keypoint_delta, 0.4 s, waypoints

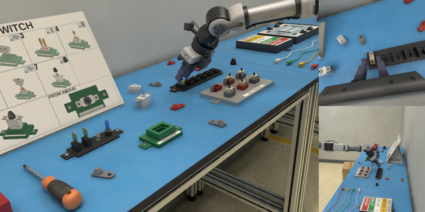R 56 333 1007, -43 80 41, 69 1 72, 27. Base. Camera 379, -2 40 92, 100 6 0

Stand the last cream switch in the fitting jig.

R496509504500500501500500501
